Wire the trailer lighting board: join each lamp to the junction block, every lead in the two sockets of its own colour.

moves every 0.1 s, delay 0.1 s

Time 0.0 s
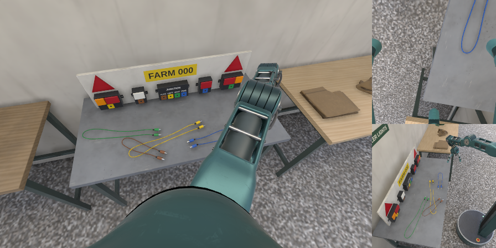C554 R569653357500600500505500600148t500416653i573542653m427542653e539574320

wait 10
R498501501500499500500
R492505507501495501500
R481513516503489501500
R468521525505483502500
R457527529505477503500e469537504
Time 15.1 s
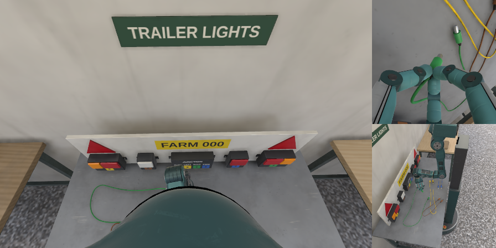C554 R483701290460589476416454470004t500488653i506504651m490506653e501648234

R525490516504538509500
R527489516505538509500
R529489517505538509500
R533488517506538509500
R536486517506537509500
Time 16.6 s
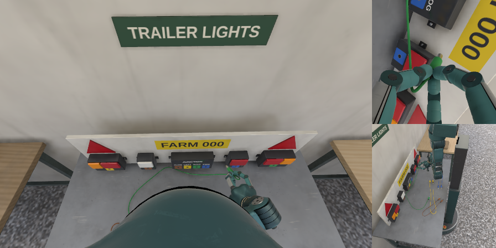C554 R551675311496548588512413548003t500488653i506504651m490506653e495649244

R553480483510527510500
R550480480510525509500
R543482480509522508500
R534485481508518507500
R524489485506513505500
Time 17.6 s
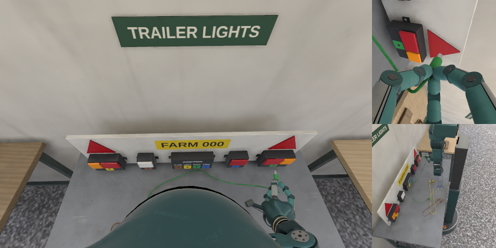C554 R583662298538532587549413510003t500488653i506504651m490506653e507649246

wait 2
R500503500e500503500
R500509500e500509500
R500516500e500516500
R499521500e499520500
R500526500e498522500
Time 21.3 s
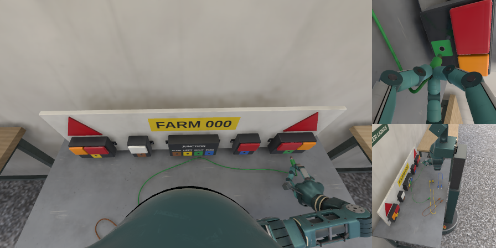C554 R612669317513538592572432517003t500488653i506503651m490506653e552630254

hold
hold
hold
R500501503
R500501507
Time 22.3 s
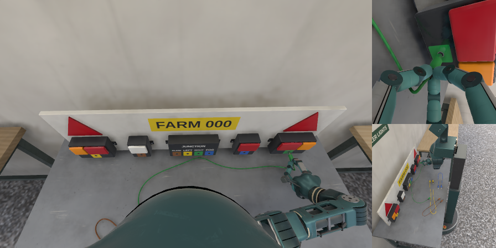C554 R613670322513538591572433518003t500488653i506503651m490506653e554628258

R500500504
R500500505
R499500505
R499500505
R499500506
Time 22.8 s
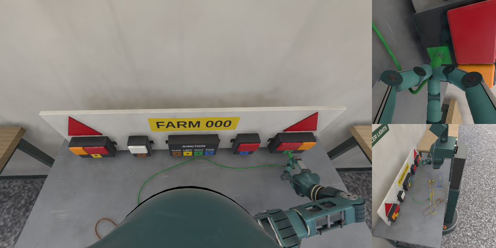C554 R613670325514538591572433517003t500488653i506503651m490506653e554627259

R500500506
hold
hold
hold
R499500508
R499500511
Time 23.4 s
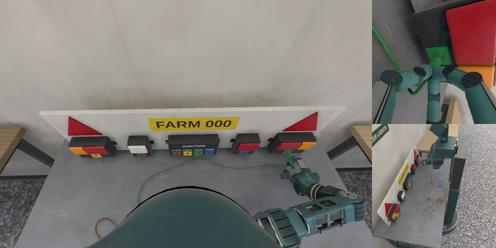C554 R613670325514538591572433517003t500488653i505503651m490506653e554627260

R499500513
R499500513
R499499516
R499499519
R499499521
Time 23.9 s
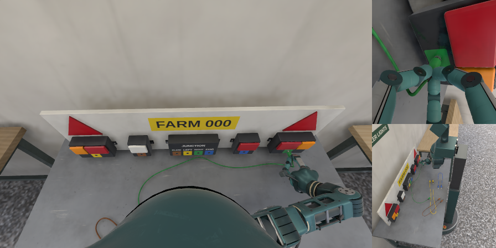C554 R613670328514539591572433518002t500489652i505503650m489506653e555627262

R498499523501499500500
R499500521
hold
R500501515
R500501510
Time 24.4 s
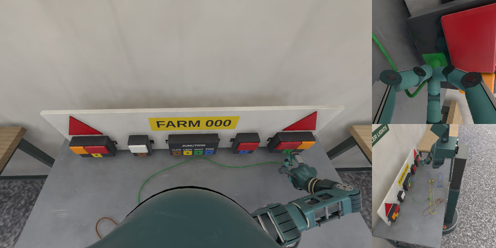C554 R613669330513540591573434518003t500489652i505503650m489506653e555626264

R500502504
R501502499
R500502497
R500502496
R501502496
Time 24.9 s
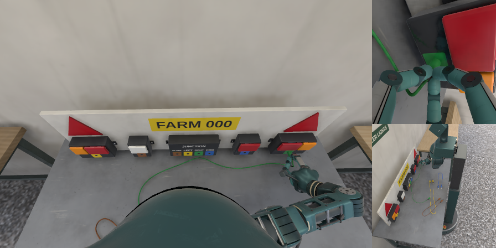C554 R613669327513538591572433518003t500489652i505503651m489506653e555627260

R501502496
hold
R500501497499501500500
R500501498
hold
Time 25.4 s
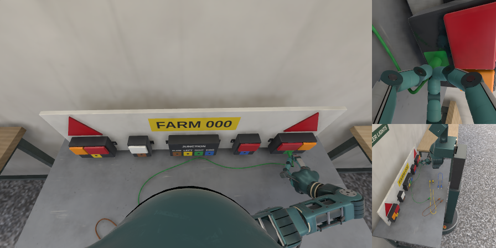C554 R613670326513538591572433518002t500489653i505503651m490506653e555627260

hold
R500501499500500500500t500502499i502501500m503498498
Rt500497499i506504501m498501499
Rt500494500i509505502m495503500
Rt500494500m494503500
Ri505503501
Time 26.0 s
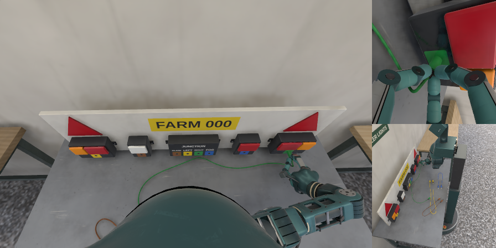C554 R613670326513538591572433518009t500486652i510506652m489506652e554627260

Rt500499500m498501500
hold
hold
R500500499
R500499498
R500496496
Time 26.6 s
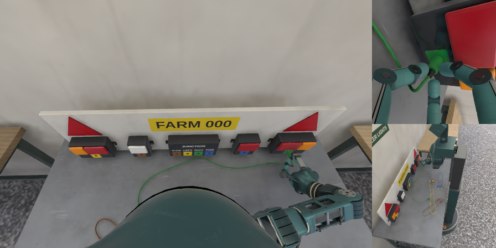C554 R613670326513538591572433518018t500482653i515509653m485509653e554627260

R500493493i499499500m501500500
R500491490t500504499i495497498m505497498
R500489490t500502500i499499500m501499500
R500492493
hold
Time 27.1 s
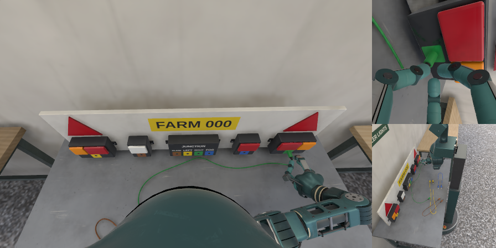C554 R613665322514539591572433518014t500485652i513508652m487508652e553628258

hold
hold
R500496498500503500500
R498492493500509500500
R496494488499519499500
R495497484498529499500
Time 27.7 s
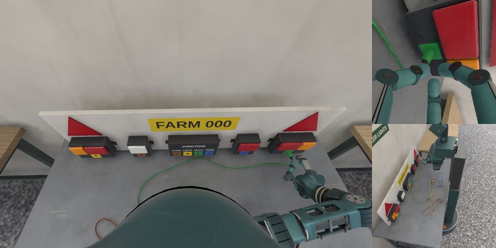C554 R613664320519539590573433514015t500484653i514508653m486508652e550631256

R493501477497538499500
R493504471497544498500
R492503466497547498500
R491500462497548499500
R488499460498547500500
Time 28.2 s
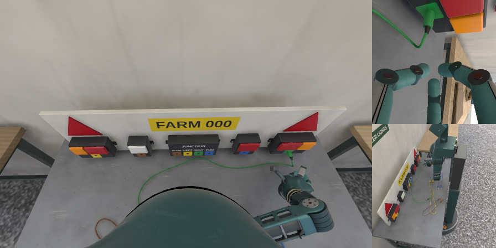C554 R611665306571542556565431469015t500484653i514508653m486508652e521646251

R485499461498546501500
R481499464498544501500
R478498467498543502500
R473498470498544502500
R468497473498546503500
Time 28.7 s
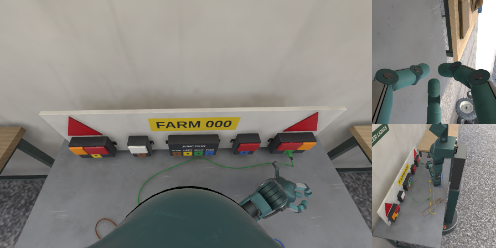C554 R603664285588545485525429434015t500484653i514508653m486508652e504649249

R463499477498546503500
R460501481499546503500
R463506486499540503500
R468510491500533503500
R477511495500524503500
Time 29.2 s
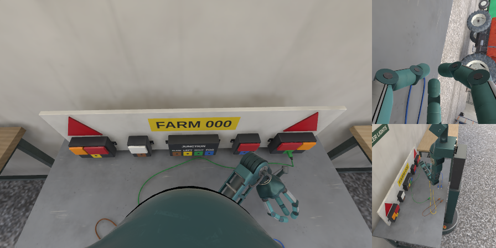C554 R584664272550547427475428436015t500484653i514508653m486508652e509648257

R485510497500516502500
R493507499500508501500
hold
hold
hold
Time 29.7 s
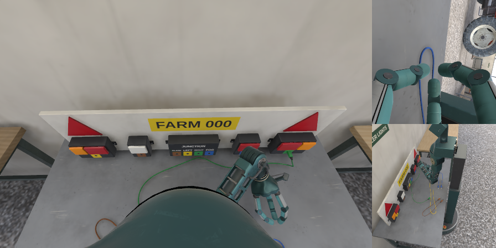C554 R576668270529548417461427444015t500484653i514508653m486508652e511647260

B498500501
B490500503
B479500506
B468500509
B458500512
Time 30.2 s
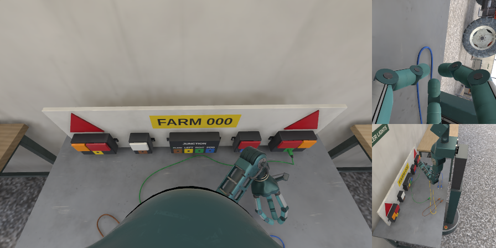C554 R576669270529548417461426444015t500484653i514508653m486508652e511647260

B449499515
B442499518
B437499518
B433499518
B431499520
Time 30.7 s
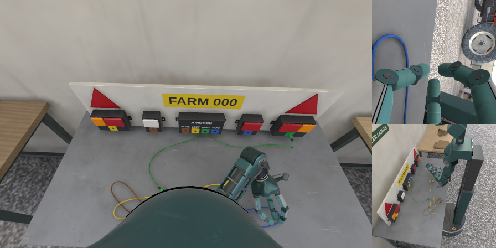C554 R576668270529548417461427444015t500484653i514508653m486508652e512647263

B430499521
B432499520
B435499519
B441499517
R500500501 B448499515
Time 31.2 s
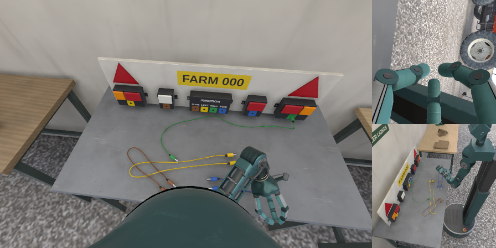C554 R576668271529548417461427444015t500484653i514508653m486508652e511647261

B456499513
B466499510
B476500506
B487500502
B497500503
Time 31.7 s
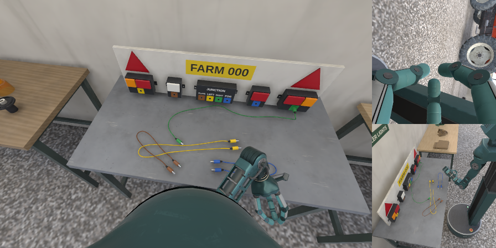C554 R576668271529548417461427444015t500484653i514508653m486508652e511647262

B503500509
B507500519
B510500529
B514500539
R499500501 B517500547
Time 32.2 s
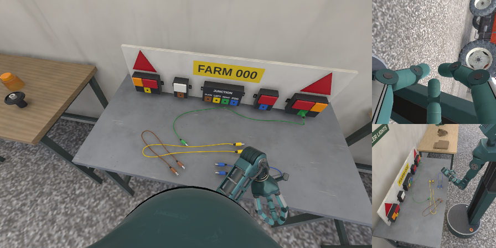C554 R576668270529548417461427444015t500484653i514508653m486508652e512647259

B520501555
B522501563
B525501569
B527502574
B529502579
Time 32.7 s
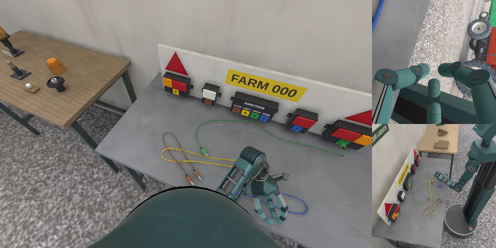C554 R576668271529548417461427444015t500484653i514508653m486508652e511647260

B529502583
B530502584
B531502586
B531503586
B530503585
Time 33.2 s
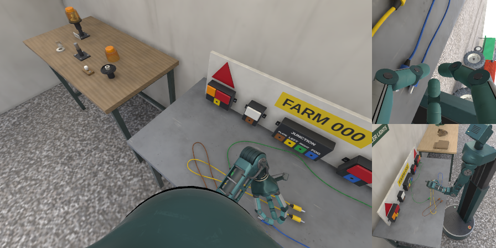C554 R576668271529548417461427444015t500484653i514508653m486508652e512647258

B529502581
B528502575
B526502572
B524502566
B522502558
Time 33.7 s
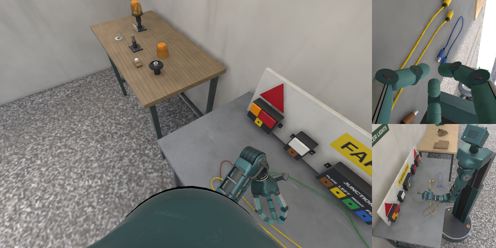C554 R576668270529548417461427444015t500484653i514508653m486508652e512647258

B519501550
B515501542
B512501533
B509501524
B506501514
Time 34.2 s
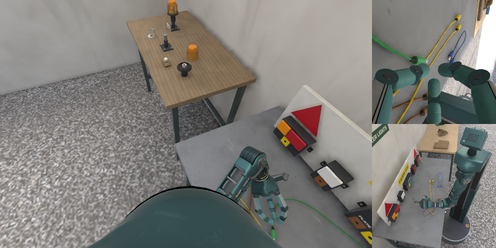C554 R576668270529548417461427444015t500484653i514508653m486508652e511647260

R501500499
hold
hold
hold
hold
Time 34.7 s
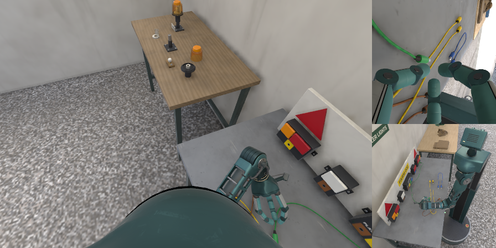C554 R576668270529548417461427444015t500484653i514508653m486508652e511647260

hold
R498495501503503496500 B500500500
R495488502507507492500
R491481504512512486500
R489477505514515483500
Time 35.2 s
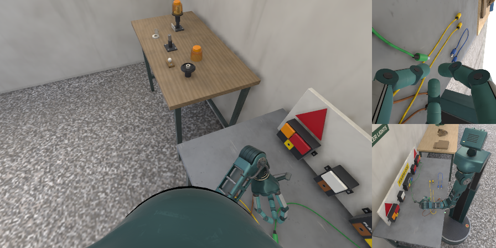C554 R574665271527551419452434442015t500484653i514508653m486508652e511647260

R491480504512514485500
R494486502508510490500
R497493501
hold
hold
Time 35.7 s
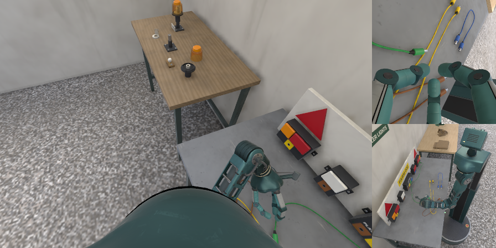C554 R571658272524559423431454444015t500484653i514508653m486508652e510647260

hold
B500500505
B500500518
R500500501 B500500537
B500500553
B500500562
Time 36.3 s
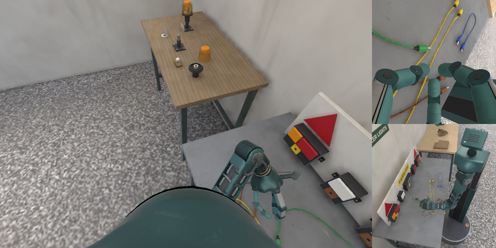C554 R571658273524559423432454444015t500484653i514508653m486508652e511647260

B500500563
B500500556
B500500542
B500500522
B500500502
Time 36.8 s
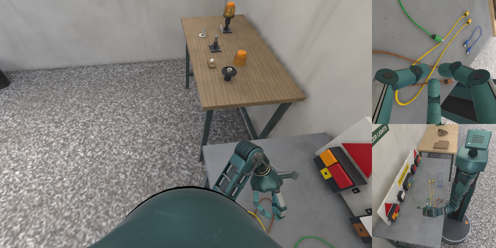C554 R571658273524559423432454444015t500484653i514508653m486508652e511647260

R501500499 B503500485
B506500471
B510500458
B513499446
R501500500 B516499436
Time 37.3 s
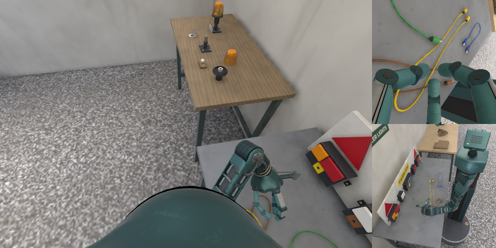C554 R571658273524559423432454444015t500484653i514508653m486508652e510647261

B517499428
B519499424
B519499420
B519498420
B519498422
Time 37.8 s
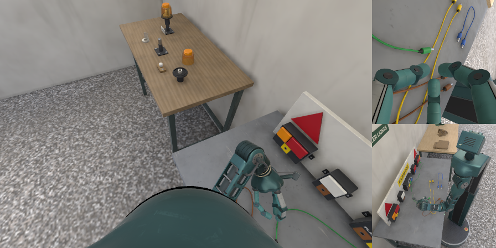C554 R571658272524559423432454444015t500484653i514508653m486508652e509647260

B518499428
B516499437
B513499446
B510499458
R499500500 B507499471
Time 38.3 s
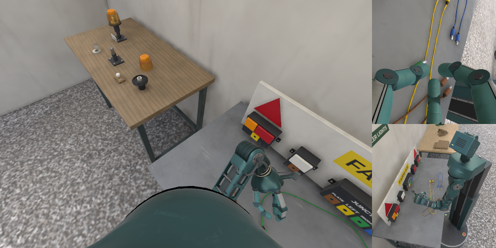C554 R571658272524559423432454444015t500484653i514508653m486508652e510647260

B504500485
hold
hold
B500500500
R500503500
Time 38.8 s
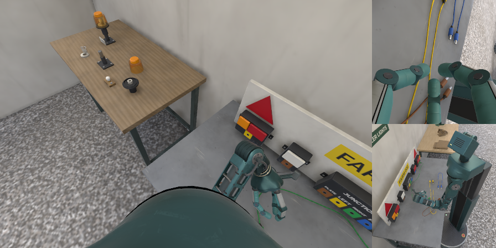C554 R571658273524559423432454444015t500484653i514508653m486508652e510647261

R500510500e500509500
R500518500e500518500
R500522500e500523500
R500519500e501522501
R500513500e501516501
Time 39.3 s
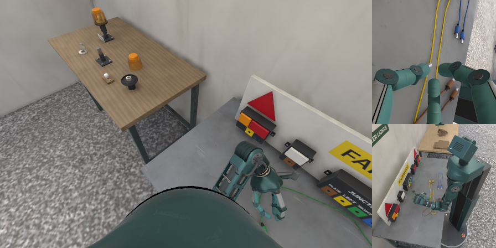C554 R571659272524559423432454444015t500484653i514508653m486508652e510646260

hold
hold
hold
hold
R497502504499504499500
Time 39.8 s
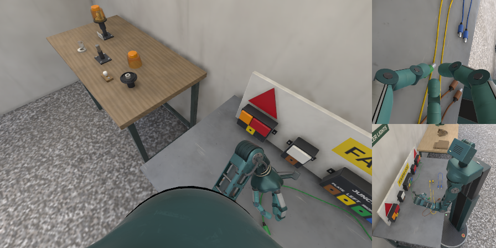C554 R571658272524559423432454444015t500484653i514508653m486508652e510647261

R494503509499508497500
R491506514498513495500
R490510515498515495500
R492513509498512496500
R496512501499507498500
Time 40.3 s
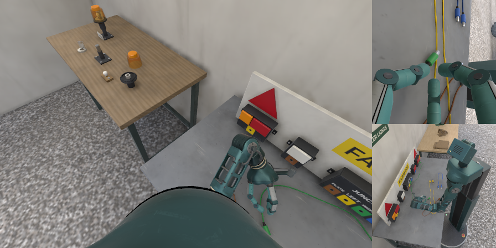C554 R567661278513555418420457459015t500484653i514508653m486508652e512646265

R499508497
hold
R500500500
hold
hold
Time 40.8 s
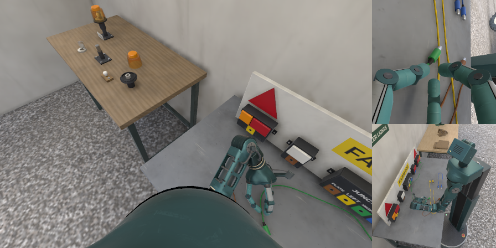C554 R566664277510555417418458462015t500484653i514508653m486508652e512646266

hold
R500503494
R500506488500498499500
R500509483500496499500
R500511482500496500500
R500512484500497500500
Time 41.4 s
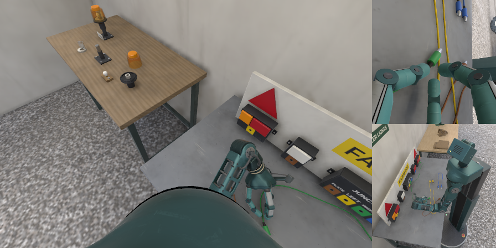C554 R567666273513555417418459460015t500484653i514508653m486508652e510647262

R501511487
R502509491
R501507494t500503500i497498500m502499500
R500504497t500505500i495497500m504497500
R500502498t500505500
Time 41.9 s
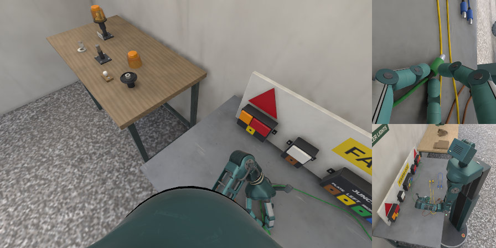C554 R567671267515555418419459458013t500485652i513508653m487508652e506648256

R501502498t500499500i495497500m499500500
R501502498t500502499i498499499m502499499
R500503498t500504498i495497497m505497498
hold
R500503499
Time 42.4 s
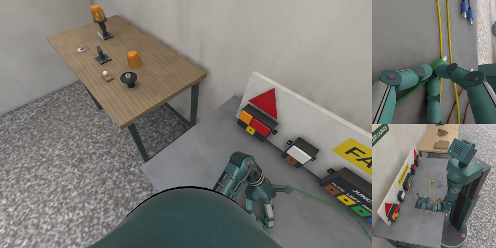C554 R567671266515555418419459458007t500488652i510506653m489506652e506648255

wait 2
R501502499
hold
R500501499
R500500499
R500499499
R500498499
R500497500i496498498
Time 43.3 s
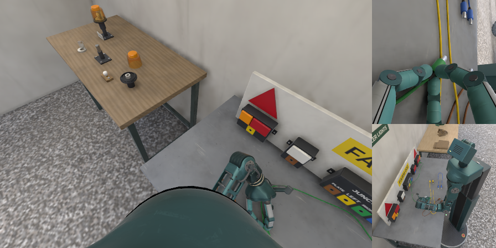C554 R567671266515555418419458458006t500488653i509505652m489506653e506648255

R500496500i497498498
R500493500
R500489500m504497497
R500484500
R500481501
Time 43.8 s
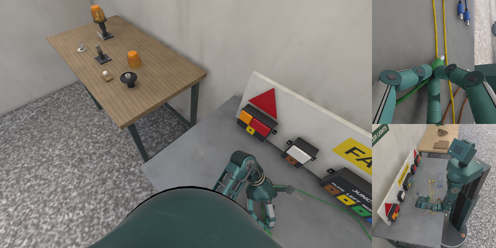C554 R567668266515555418419459458006t500488653i508505652m489506653e506648256

R500483500i499499499m504496497
R500487500m504496497
R500493500i499499500m504496498
Rm504496498
Rm504496498
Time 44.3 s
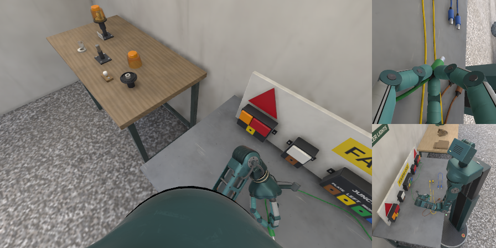C554 R567661266515555418419459458006t500488653i508505652m489506652e508648258

R500500500m504495497
R501499500499499500500i499499499m504495497
R504493499499496500500m504495497
R508486497500492500500m504495498
R517481492500483500500i500499500m504496498
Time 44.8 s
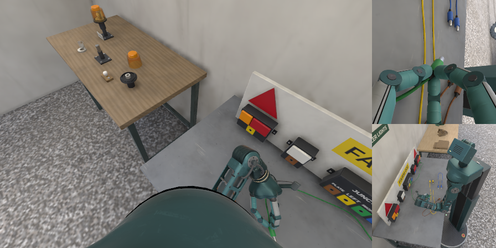C554 R568660266517554418420458456006t500488653i508505652m489506652e508648258

R527480488499474500500m504496498
R536487486499467499500m504495498
R542494486499464499500m504495497
R542501488499464499500m504496497
R539504491499465498500m504496497
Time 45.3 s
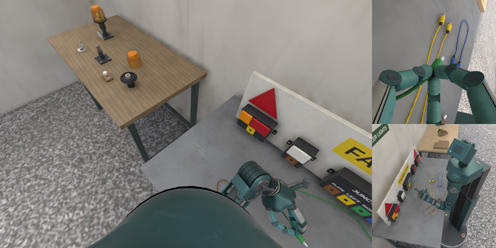C554 R584652261552553434449458425006t500488653i508505652m489506653e503649249

R535507495499468498500m504496497
R533507497500470499500m504496498
R532506499500471499500m504496498
R532504501500470499500m504496498
R533503504500467499500m504495498
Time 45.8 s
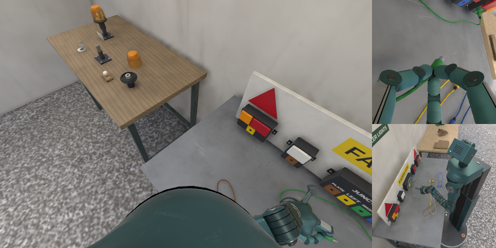C554 R604655259581551472496458410006t500488653i508505652m489506652e500649245

R536501506500464498500m504495498
R537501506501462498500m504496497
R537501505501461499500m504496497
R537501501501462499500m504496497
R535501498501465499500m504496497
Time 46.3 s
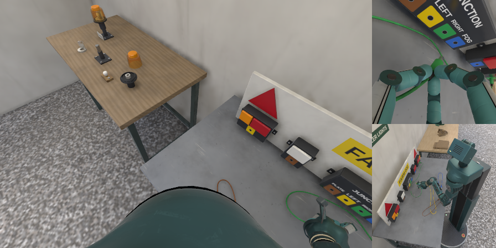C554 R622656263583549527550458424006t500488653i508505652m489506652e523646242

R528503497501473499500m504496498
R521506497500481500500m504496498
R514508499500488500500m504496498
R509507501500493500500t500505498m504495498
R504505501m504496497
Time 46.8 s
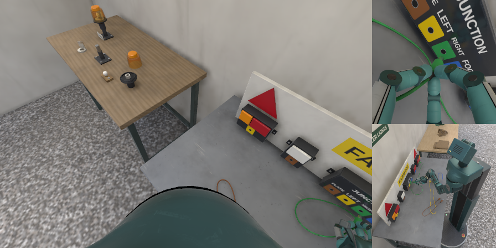C554 R635658263563547561577458453006t500488653i508505652m489506652e548632234

Rt500504498m504496497
Rm504496497
Rm504496497
R500501501m504496497
R502501503m504496498
